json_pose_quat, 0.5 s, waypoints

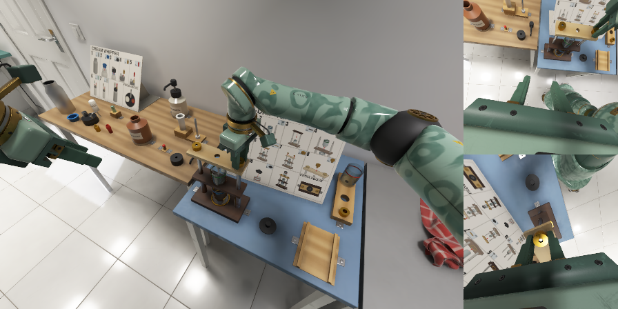R 493 -52 262, 0 0 -100, -76 65 0, 27. L 412 263 388, 38 -32 -87, -62 -78 1, 42. Base. Head -4 45. Camera 125 -5 665, 70 -5 -71, -7 -100 0
{"right": {"position": [0.493, -0.052, 0.262], "rotation": [0.001, -0.416, 0.909, 0.002], "gripper": 0.027}, "left": {"position": [0.412, 0.263, 0.388], "rotation": [0.091, 0.913, -0.316, 0.241], "gripper": 0.042}, "base": [0.000, 0.000, 0.000], "head": [-0.067, 0.794]}

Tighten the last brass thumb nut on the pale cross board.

{"right": {"position": [0.495, -0.053, 0.262], "rotation": [0.000, -0.407, 0.913, 0.002], "gripper": 0.042}, "left": {"position": [0.412, 0.262, 0.388]}, "head": [-0.065, 0.795]}
